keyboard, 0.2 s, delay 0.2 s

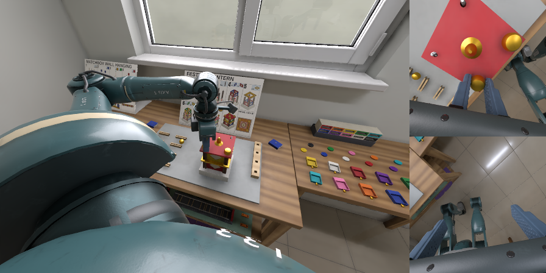R 386 148 -19, 0 100 0, 66 0 -75, 110. L 3 362 358, 0 100 0, 9 0 -100, 23. Base. Head 48 42. Camera 530, 0 67 74, 100 0 0

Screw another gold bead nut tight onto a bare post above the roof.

L> e26 x23
